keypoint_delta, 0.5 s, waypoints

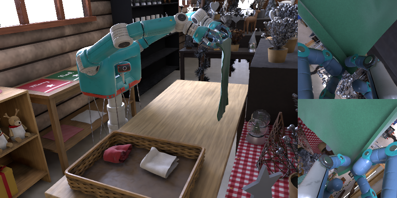R 318 205 1186, 82 50 -29, 43 -86 -28, 1, tips 0 -2 120, 19 0 91, 0 12 121, -19 0 91. L 419 208 1382, 64 54 -55, -55 82 15, 1, tips 0 4 119, 19 0 91, 0 -11 124, -19 0 91. Base. Camera 1445, -2 36 93, 100 7 0

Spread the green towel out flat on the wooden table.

R484511517471532505473544507t500512491i500500500m500486492r500500500 L477508501487538540485550536t500495497i500500500m500509495r500500500 B500500500
